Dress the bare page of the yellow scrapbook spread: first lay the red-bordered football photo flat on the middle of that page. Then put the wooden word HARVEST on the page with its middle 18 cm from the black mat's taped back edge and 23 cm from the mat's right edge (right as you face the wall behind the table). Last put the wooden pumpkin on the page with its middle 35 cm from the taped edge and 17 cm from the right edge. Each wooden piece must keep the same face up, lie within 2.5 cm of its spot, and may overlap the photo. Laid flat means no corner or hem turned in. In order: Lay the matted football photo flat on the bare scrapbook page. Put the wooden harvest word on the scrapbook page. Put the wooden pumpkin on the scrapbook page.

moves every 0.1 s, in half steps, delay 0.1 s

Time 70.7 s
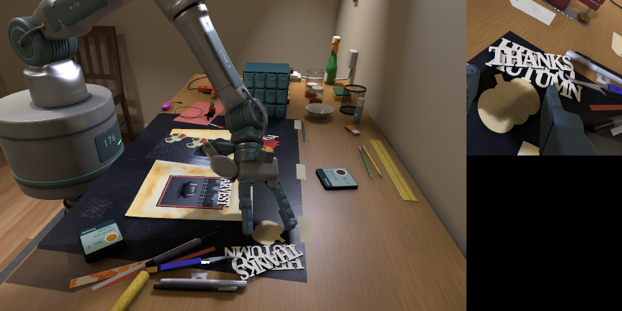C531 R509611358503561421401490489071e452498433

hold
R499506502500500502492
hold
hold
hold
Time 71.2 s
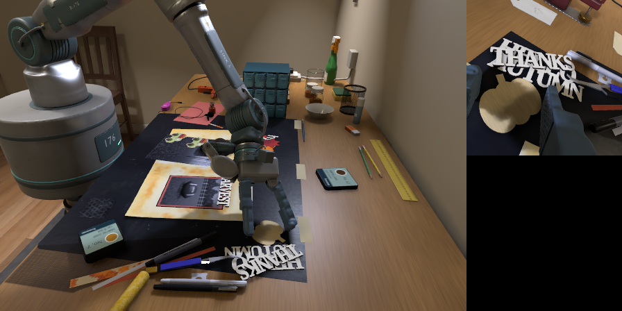C531 R509611358504562421401491488065e452498433

R494506500499500504497
R494504500498500509500
R496502501499500513500
R496498501499500519500
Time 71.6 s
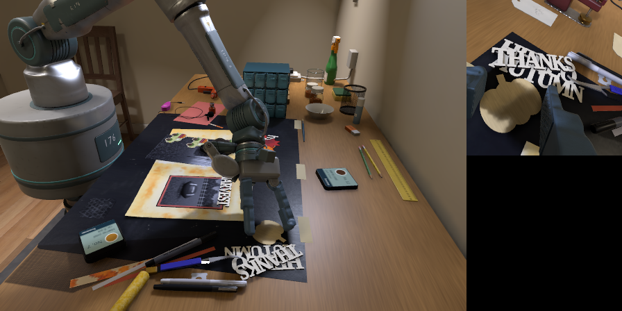C531 R510611358502561421401488488065e453499434

R498494500498500523500
R500494498496494526500
R501494496496488524500
R502498491496478517500
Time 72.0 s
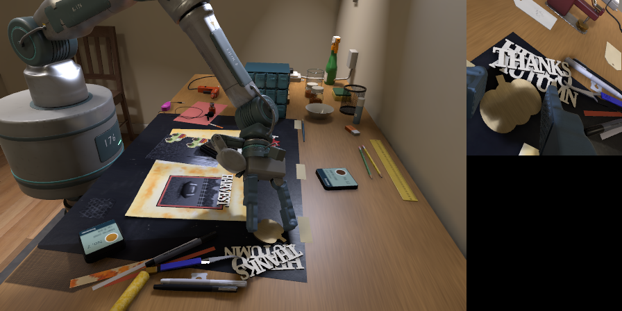C531 R510608358496560420405474485064e454500435

R505502486499470511500
R506506484500464506500
R508506484499460504500
R509506485499460502500
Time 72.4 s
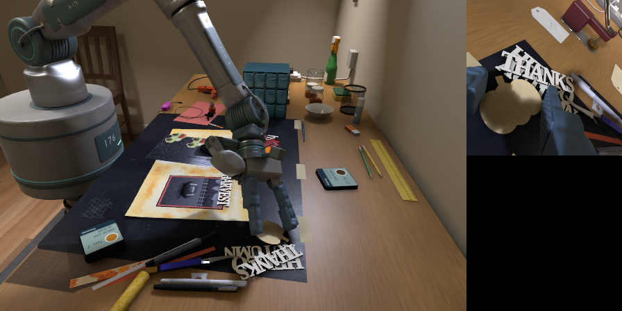C531 R513608354514559420412471464064e450496432

R511506485499460504500
R513506486499460504500
R512506489499460502500
R509508494499470502500
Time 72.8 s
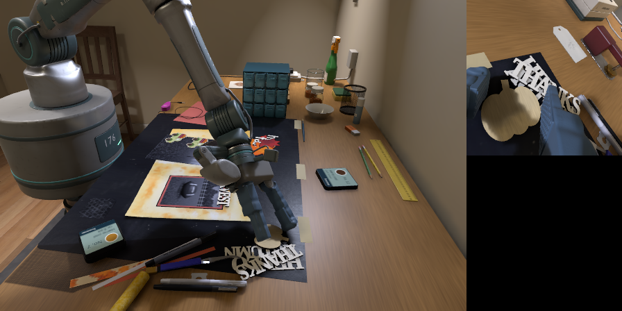C531 R516608351535559427425471441062e446493426

hold
hold
R499500502500500500500
hold
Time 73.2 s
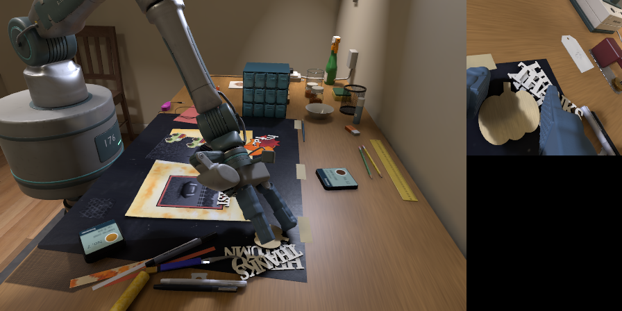C531 R517608351539559429428471436061e445493425

hold
hold
hold
R497496503503502497500
R495494503506506492506
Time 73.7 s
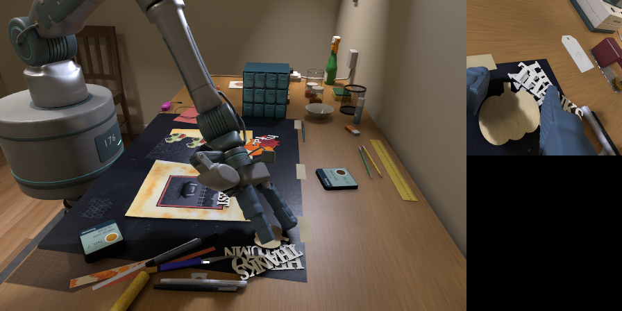C531 R517608351539559429428472436062e445492425

R488492501508516490500
R479494499510526489514
R475496500508534490500
R473498498504538493504
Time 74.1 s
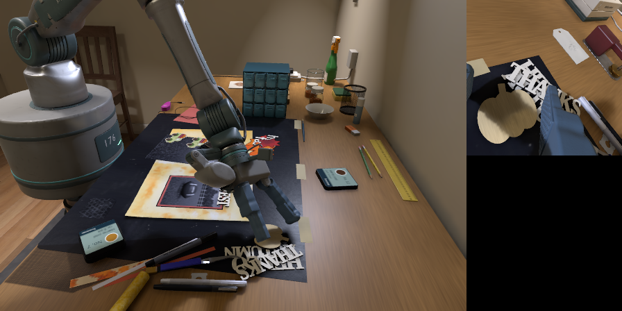C531 R514606350534561428419481445076e444491425

R476502502501540496500
R479502505500540498500
R480504509500538498500
R481504513500538498500
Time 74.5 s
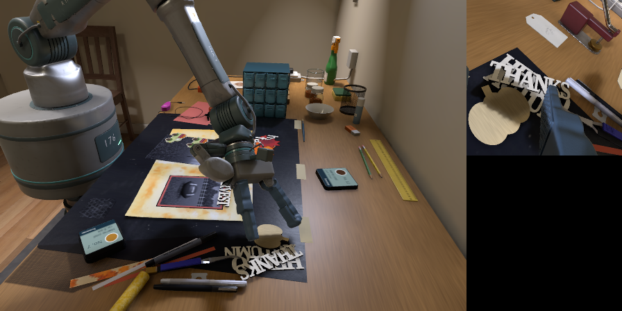C531 R509607351513561422405484473080e448494429

R483504515500538498500
R486506518500536500500
R487508522500536500500
R487510524500536500500
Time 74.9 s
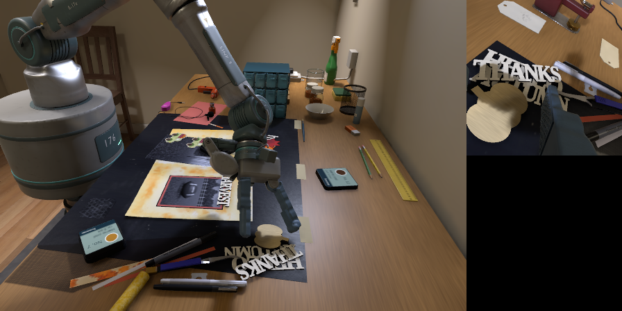C531 R506608354492561421401485498080e452499432

R489514523500530502500
R492514518501524504500
R495508512499514504500
R493504506500506506500
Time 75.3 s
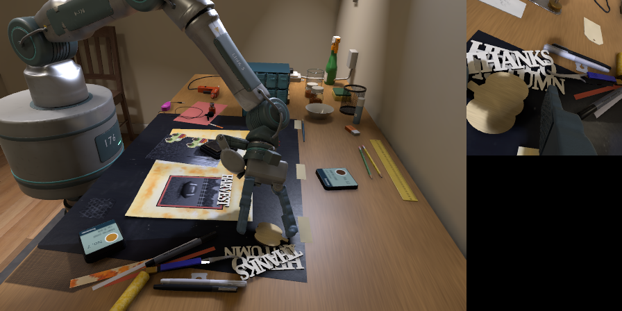C531 R505610358477561424403483516080e456506434

R488502503
R482502502
R478504503
R480504503500500502500
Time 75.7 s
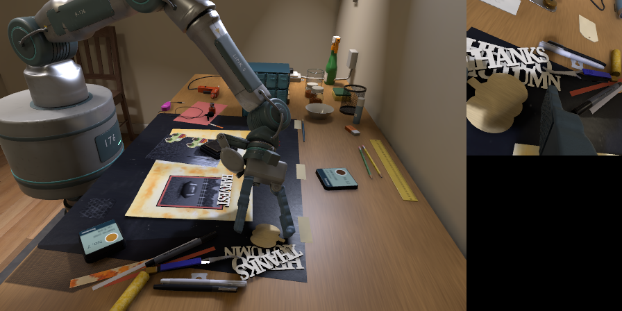C531 R503610358476561424403482517081e455505434

R482504502
R486502501
R492498502
R498492500500500502500
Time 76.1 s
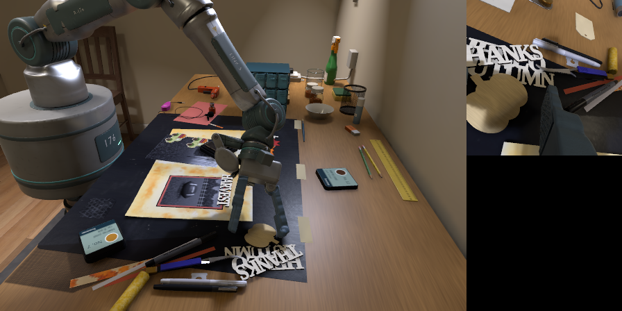C531 R500610358476561424403482517080e455504434

R510484500499504496500
R520482497498510490500
R526492496497512488500
R528504495497512488500
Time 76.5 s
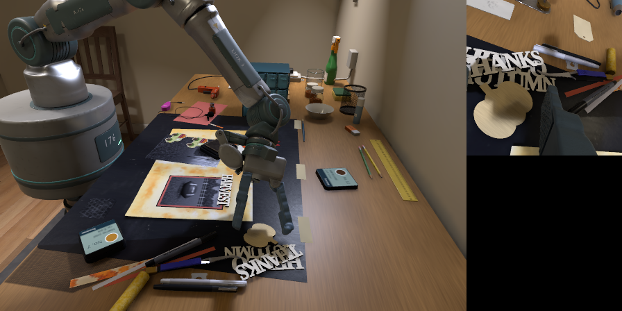C531 R504607357475561425403487522080e455505434

R518506498
hold
hold
hold
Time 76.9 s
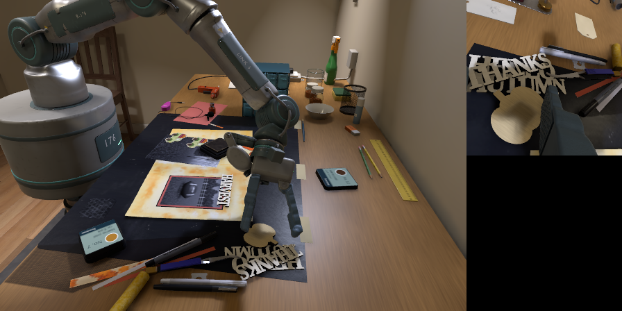C531 R506608357474562426404490525080e456507434

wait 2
R495498512498496500494
R489494521501492504482
R485494532501486506500
R486496536502482508490
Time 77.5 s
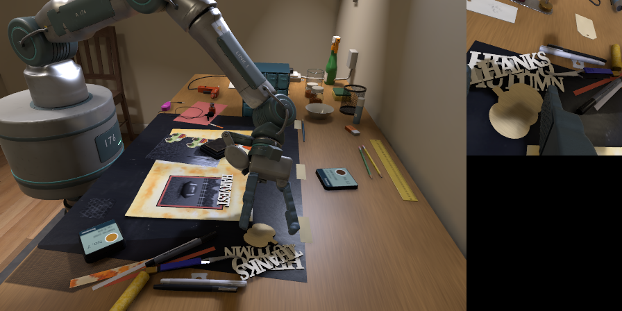C531 R505607360476561425403489522062e455503436

R482502537500480510500
R482502529501484514500
R486508518501492514500
R494508508501498514500
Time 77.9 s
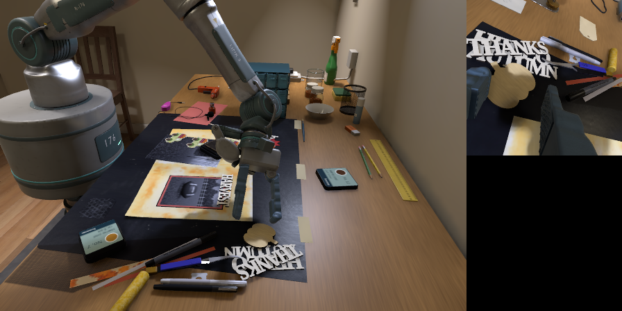C531 R502607366481560422402481509061e455499439

R498508500503500512500
R499504496502500508500
R496502493
R491504490
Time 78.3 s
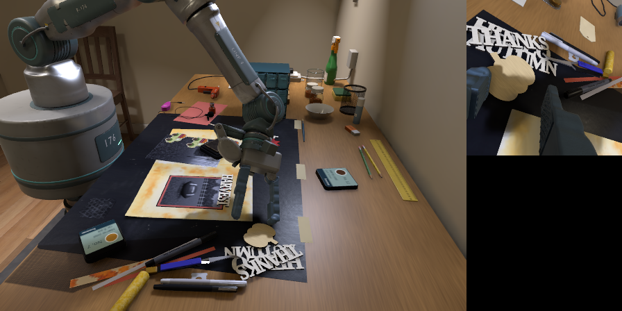C531 R502608366477560423404474508061e456501439

R489504482
R490504478
R492504477499502502500
R490502478
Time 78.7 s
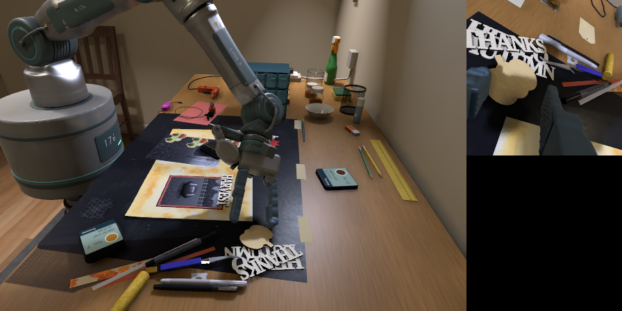C531 R501608363478560423404474508060e455501436

R491504480
R492502485
R496498493
R497492497498502500514
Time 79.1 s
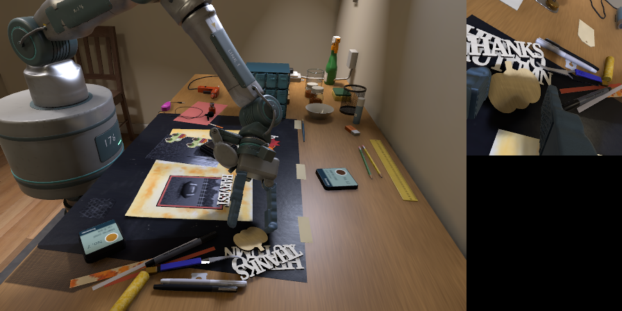C531 R500608359477560423404474508061e454502435

R498488492498500492500
R495488481498496482519
R493498471498496476500
R493504473498496476500
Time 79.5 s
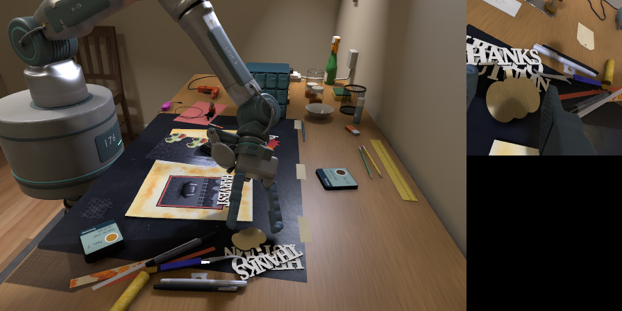C531 R500607356483560422402482507079e452497433

R496506484498498484500
hold
hold
hold
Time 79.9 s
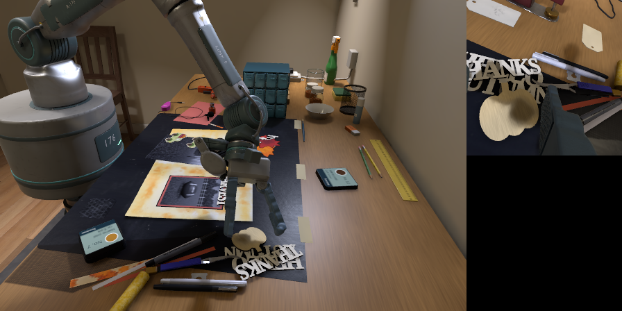C531 R499607353490561421401491506080e450496431

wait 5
R492508510500508502500
R488516517500514502496
R491520515
R498516507500504500492
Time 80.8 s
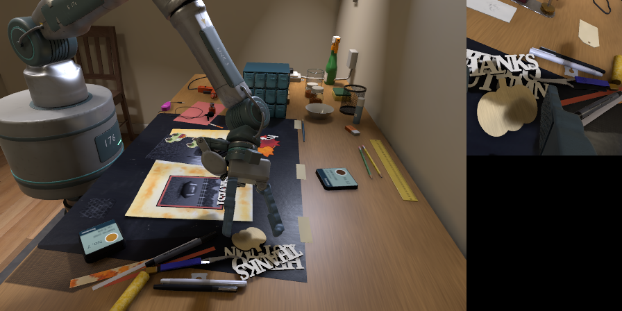C531 R498609355484561422401490512079e452499432

R500512502
R502508501
R500504502
hold
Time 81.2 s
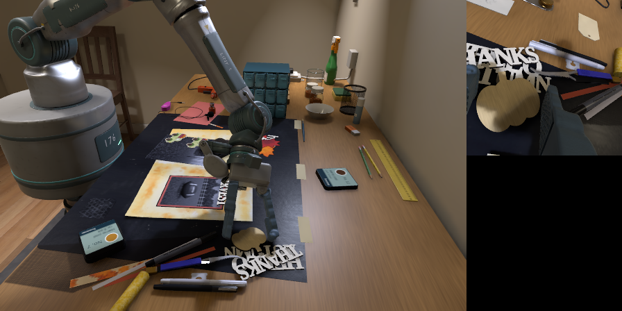C531 R498611355484561423401490513071e452500432

hold
R499504502500500502494
hold
hold
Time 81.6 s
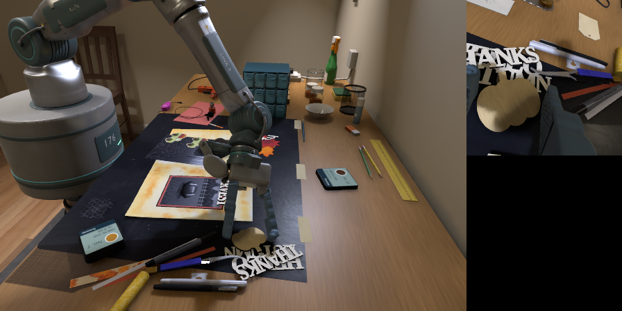C531 R499611355484561423401491513067e453500432

R496504501500500502497
hold
R496502501
R496498501
R496494501
